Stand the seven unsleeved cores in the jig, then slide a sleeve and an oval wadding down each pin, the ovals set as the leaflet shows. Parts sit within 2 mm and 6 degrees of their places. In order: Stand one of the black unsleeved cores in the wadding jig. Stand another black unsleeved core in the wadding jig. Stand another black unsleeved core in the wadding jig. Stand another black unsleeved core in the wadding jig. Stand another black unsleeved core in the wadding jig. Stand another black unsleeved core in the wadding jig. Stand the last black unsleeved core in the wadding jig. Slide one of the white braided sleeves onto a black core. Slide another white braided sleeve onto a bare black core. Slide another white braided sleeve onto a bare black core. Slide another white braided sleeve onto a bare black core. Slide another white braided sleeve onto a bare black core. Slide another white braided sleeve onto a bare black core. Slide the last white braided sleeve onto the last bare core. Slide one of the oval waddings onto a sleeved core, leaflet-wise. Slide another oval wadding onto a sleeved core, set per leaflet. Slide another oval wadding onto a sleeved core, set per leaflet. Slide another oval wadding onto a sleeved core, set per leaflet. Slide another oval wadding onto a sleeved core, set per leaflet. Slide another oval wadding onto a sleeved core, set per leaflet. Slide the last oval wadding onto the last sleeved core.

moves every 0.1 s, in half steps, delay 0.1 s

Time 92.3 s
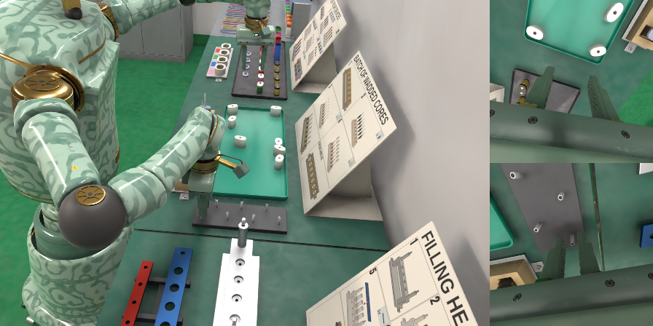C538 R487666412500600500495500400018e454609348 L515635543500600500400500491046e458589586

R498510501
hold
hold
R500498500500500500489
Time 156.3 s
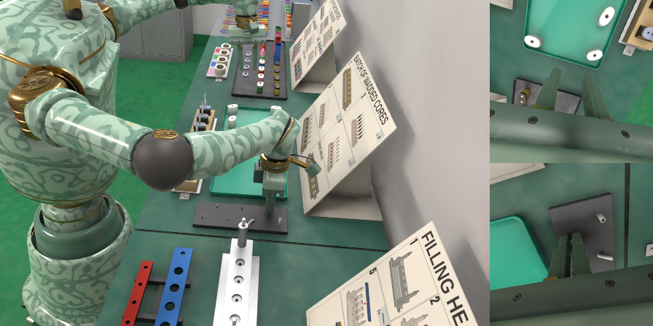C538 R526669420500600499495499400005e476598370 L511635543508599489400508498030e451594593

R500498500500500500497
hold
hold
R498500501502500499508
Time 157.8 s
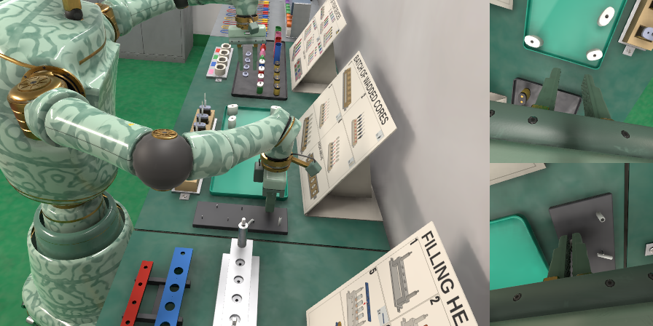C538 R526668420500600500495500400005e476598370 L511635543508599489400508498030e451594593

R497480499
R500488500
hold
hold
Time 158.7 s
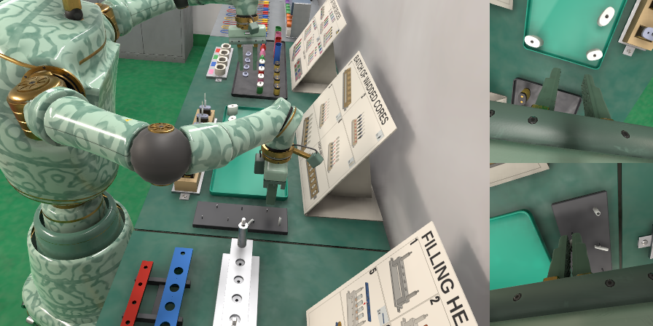C538 R526661420500600500495500400005e475595370 L511635543508599489400508498030e451594593

R476410522
R459418541
R441444558
R429470569
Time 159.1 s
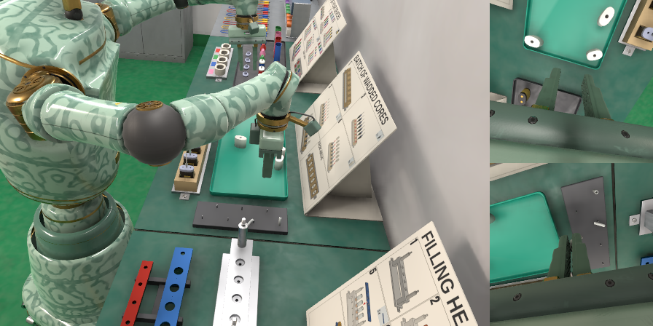C538 R521643425501600500495500400005e473585370 L511635543508599489400508498030e451594593

R424488577
R422496578
R420500579
R418502580
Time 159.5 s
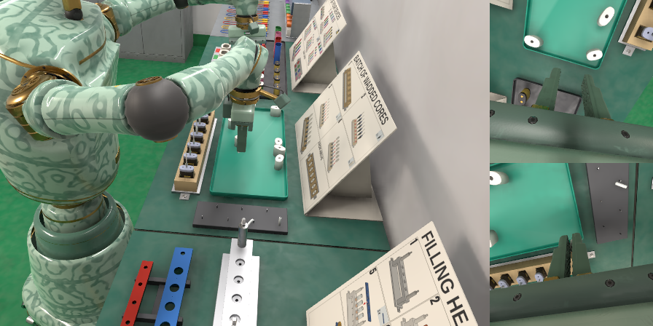C538 R505639441500600499495499400005e474578376 L511635543508599489400508498030e451594593

R420500579
R422500578
R425500576
R432500567
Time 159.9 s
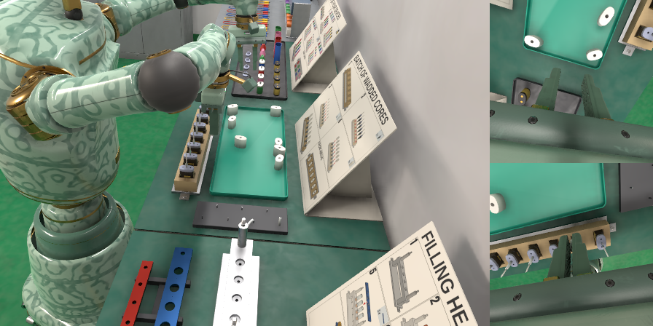C538 R488639458500600499495499400005e477572387 L511635543508599489400508498030e451594593

R448500551
R467500532
R484500516
hold
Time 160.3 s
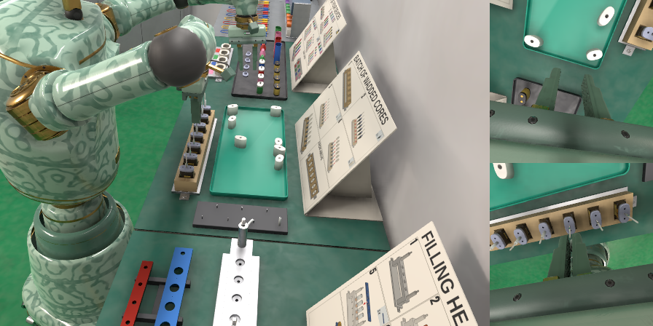C538 R477639469500600499495499400005e479568398 L511635543508599489400508498030e451594593

hold
hold
R500508500
R502516499
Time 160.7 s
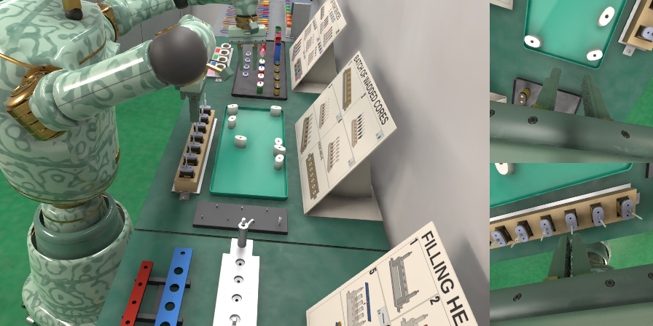C538 R476639469500600500495500400005e479568399 L511635543508599489400508498030e451594593

R499522498
R499524498
R500528500
R498532501
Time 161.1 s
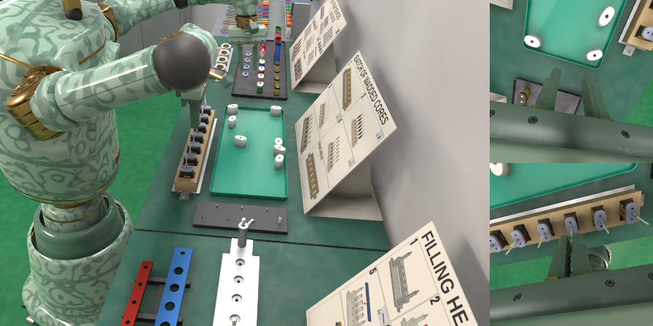C538 R477644469499600500495500400005e480570399 L511635543508599489400508498030e451594593

R497538499
R499540498
R499532498
R498524501
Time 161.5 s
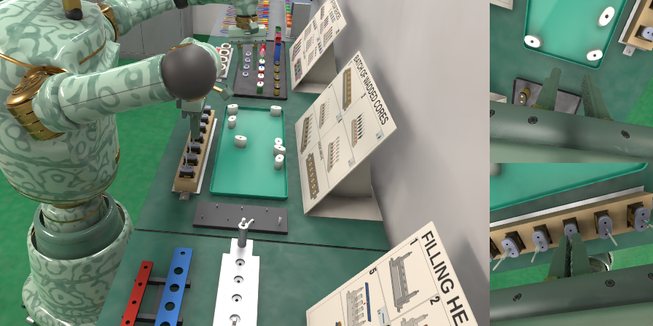C538 R477653469499600500495500400005e483575400 L511635543508599489400508498030e451594593

R498512501
hold
hold
R499498498500500500513
R499496498
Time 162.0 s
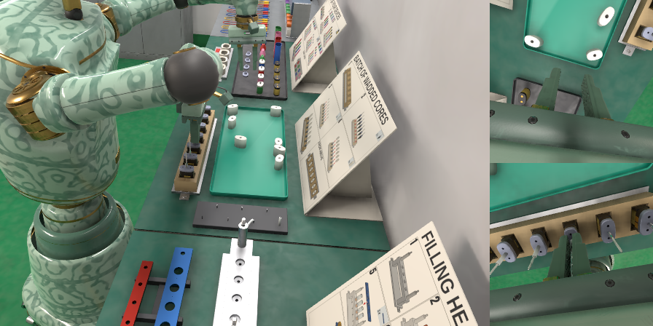C538 R476655469499600500495500400005e484577401 L511635543508599489400508498030e451594593

R500496500
R498494501
R498484501
R500470500
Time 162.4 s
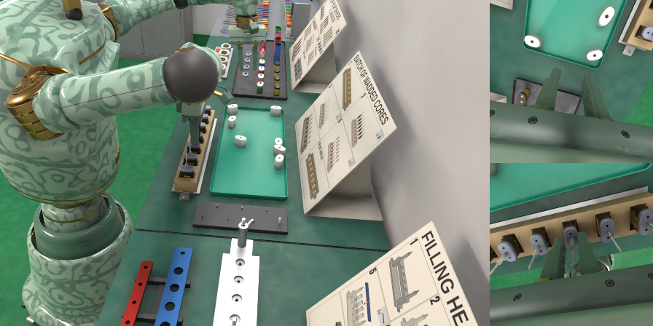C538 R477654469499600500495500400018e483577401 L511635543508599489400508498030e451594593

R503454496e488476491
R507444492e486476483
R524460473
R543482453
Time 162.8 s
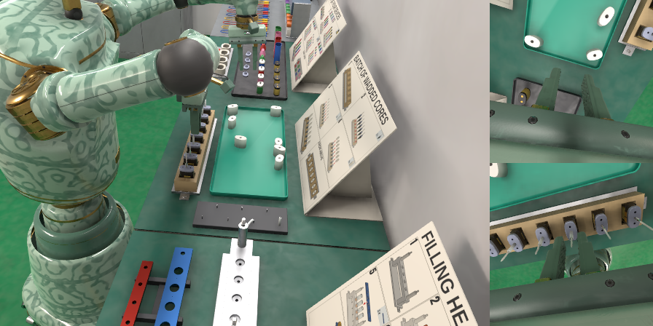C538 R477645469500600500495500400018e481572398 L511635543508599489400508498030e451594593

R560494435
R568498424
R570500420
R573500421
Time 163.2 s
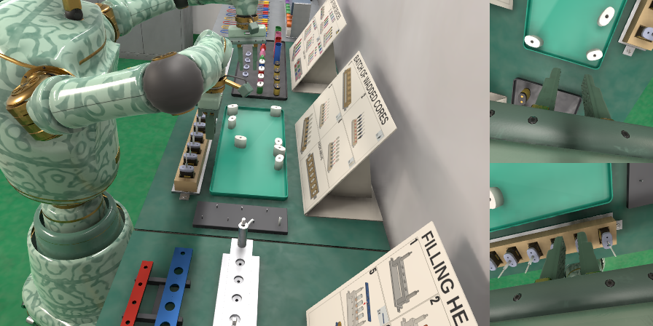C538 R490643456499600500495500400018e478575385 L511635543508599489400508498030e451594593

R575500420
R575500420
R575500420
R575500420
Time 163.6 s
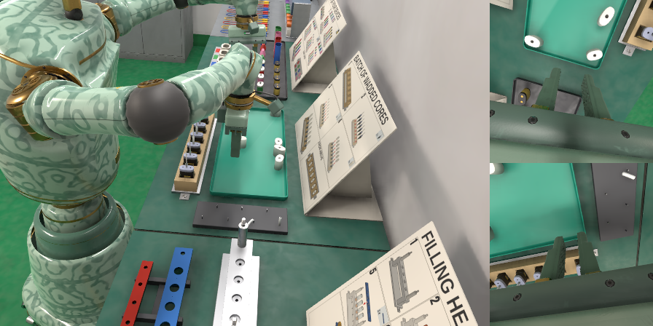C538 R506643438499600500495500400018e474580374 L511635543508599489400508498030e451594593

R575500420
R575502420
R569516427
R563534436
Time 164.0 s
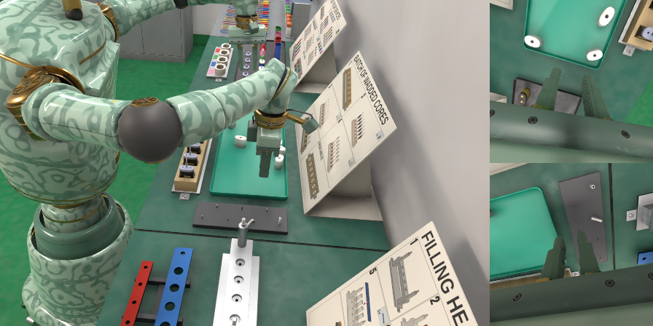C538 R522643421499600500495500400018e472585369 L511635543508599489400508498030e451594593

R545556452
R526572472
R510562490
R502540499
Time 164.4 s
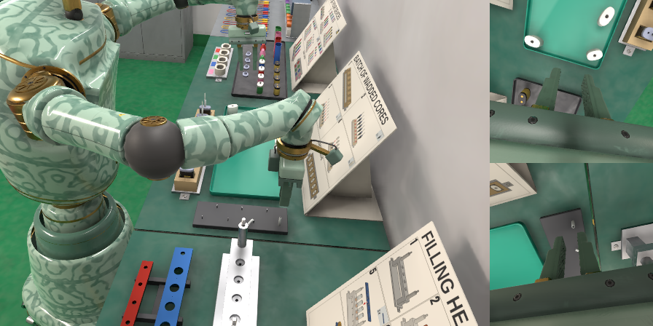C538 R532655410499600500495500400018e474593368 L511635543508599489400508498030e451594593

R498518501
R498506501
hold
hold
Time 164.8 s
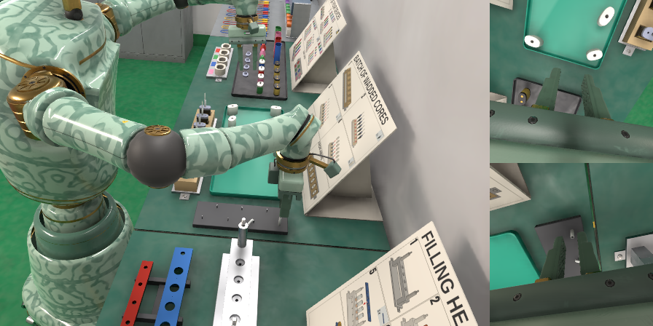C538 R533660410500600500495500400018e474596368 L511635543508599489400508498030e451594593

R500506500
R499514498
R497526499
R497532499
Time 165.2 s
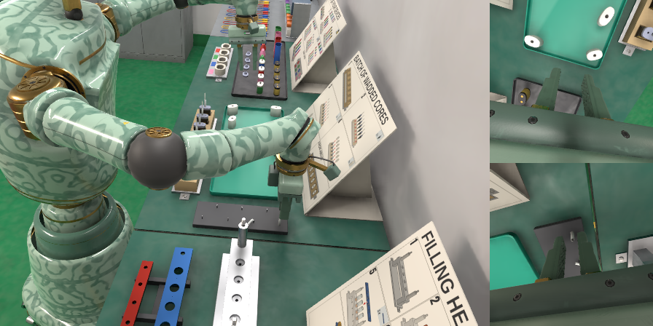C538 R533662410500600500495500400018e474597368 L511635543508599489400508498030e451594593

R498528501
R500518500
R498510501
R497502499
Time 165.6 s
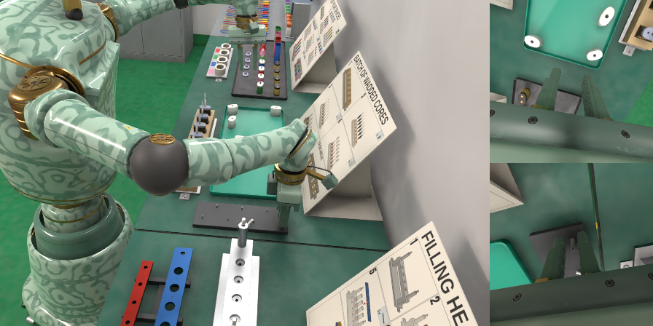C538 R533668410500600500495499400018e475600369 L511635543508599489400508498030e451594593

hold
R500498500500500500489
R500498500
hold
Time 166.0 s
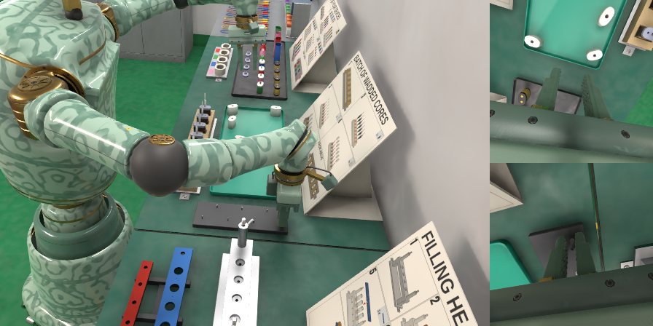C538 R533668410500600500495500400005e475600369 L511635543508599489400508498030e451594593

R497498499500500500497
hold
hold
R500500500500500500509
hold
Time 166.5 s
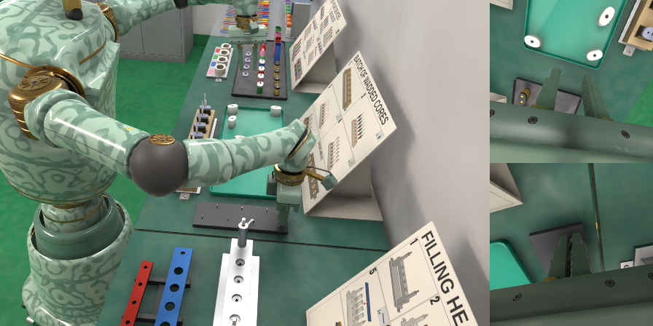C538 R533668410500600500495500400004e475600368 L511635543508599489400508498030e451594593

hold
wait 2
R498490501
R498482501
R500478500
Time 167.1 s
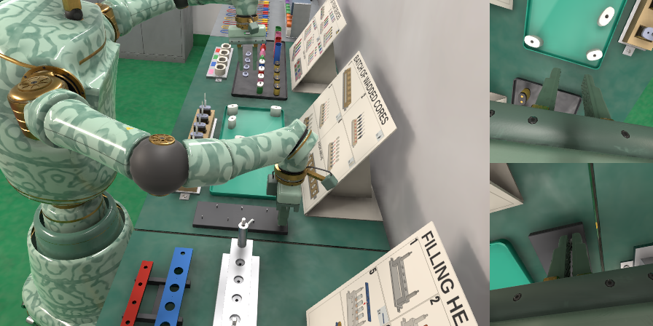C538 R533668410500600500495499400005e475599369 L511635543508599489400508498030e451594593

R499480498500500500508
hold
R498496501
hold
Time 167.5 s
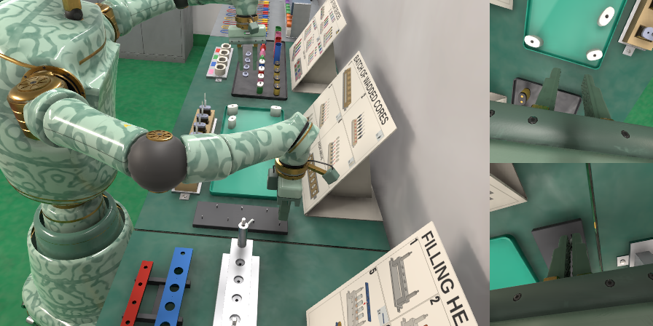C538 R533664409500600500495500400005e474598368 L511635543508599489400508498030e451594593

hold
hold
hold
R500486500
R500470500
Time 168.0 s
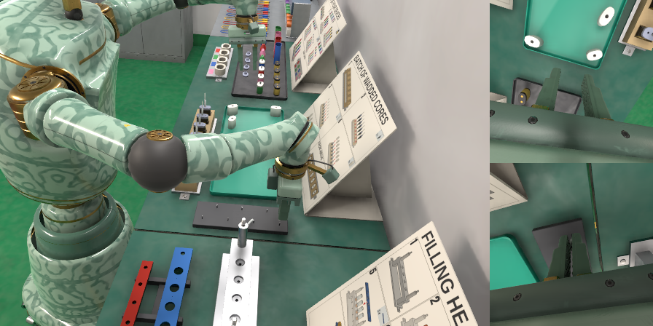C538 R533664410499600499495499400005e474598368 L511635543508599489400508498030e451594593

R498446501
R493426504
R481414515
R465418528
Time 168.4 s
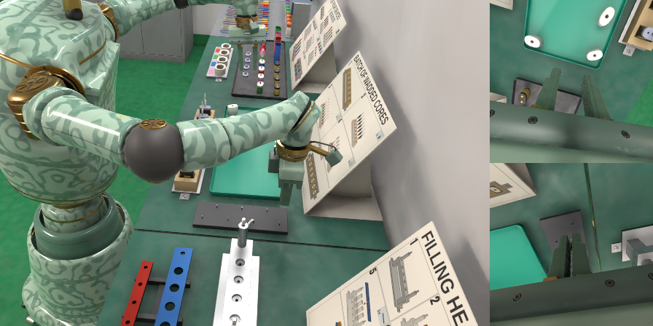C538 R532651410500600500495500400005e474593368 L511635543508599489400508498030e451594593

R445438544
R431464557
R422484561
R419494565
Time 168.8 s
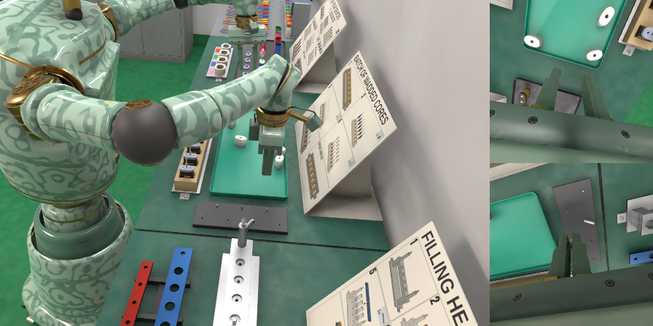C538 R520639421501600499495499400005e471584367 L511635543508599489400508498030e451594593

R418498566
R418500566
R420502567
R419502568
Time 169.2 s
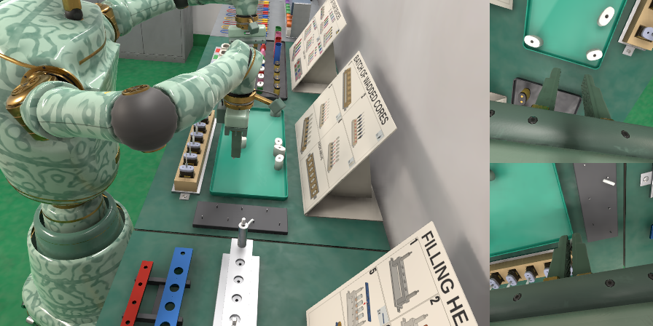C538 R502639435500600499495499400005e471580369 L511635543508599489400508498030e451594593

R418500566
R419500565
R425500562
R433500556
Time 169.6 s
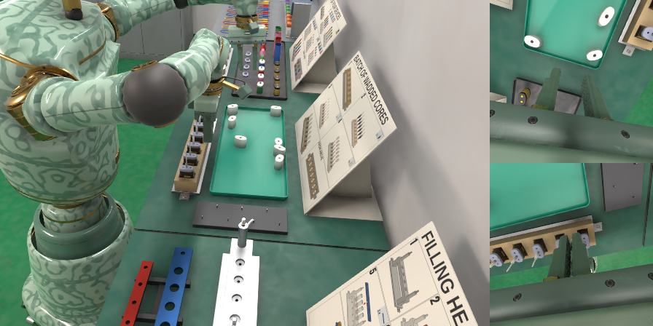C538 R485639449500600499495499400005e473574377 L511635543508599489400508498030e451594593

R451500539
R468500525
R484500513
hold
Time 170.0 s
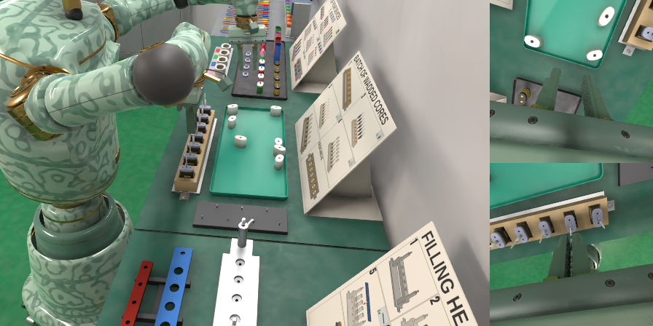C538 R476639456500600499495499400005e475570385 L511635543508599489400508498030e451594593

hold
hold
R499508498
R499516498
R499520498
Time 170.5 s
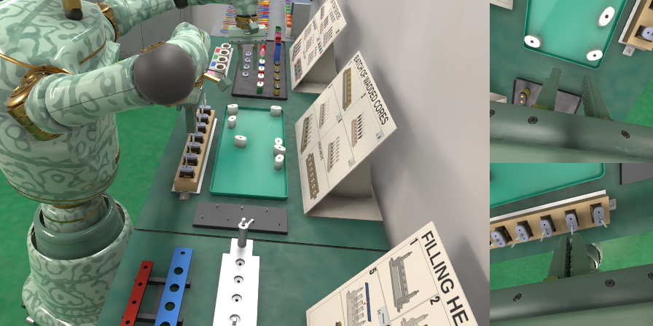C538 R476640456499600500495500400005e476570386 L511635543508599489400508498030e451594593

R500522500
R498528501
R497534499
R499538498
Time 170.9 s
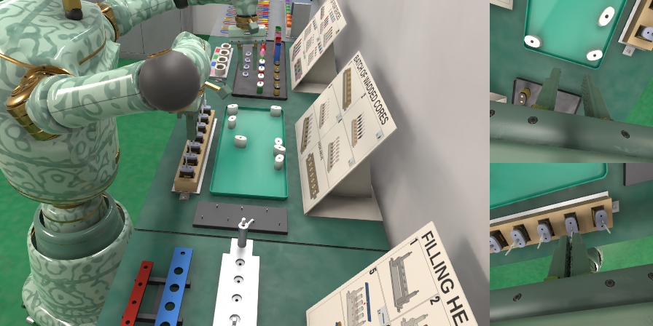C538 R476645456499600500495500400005e478573386 L511635543508599489400508498030e451594593

R497540499
R498532501
R500522500
R499512498
